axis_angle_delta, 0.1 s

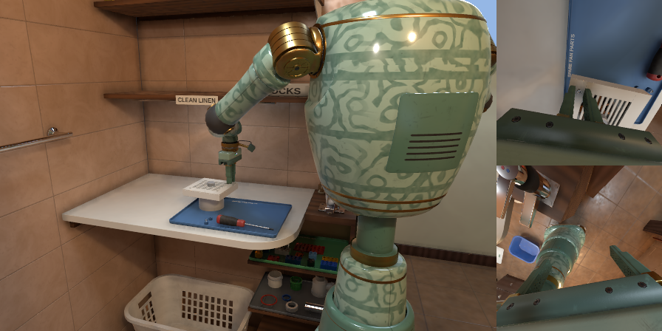R 239 -169 201, 0 0 -100, 21 -98 0, 110. L 519 319 106, 1 0 -100, -81 58 -1, 16. Base. Camera -780 511 514, 95 -19 -26, -20 -98 0

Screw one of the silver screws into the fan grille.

right position: 0.0 0.0 0.0
left position: 0.0 0.0 0.0; rotation: -0.02 0.00 1.00 30.3
base: 0.0 0.0 0.0
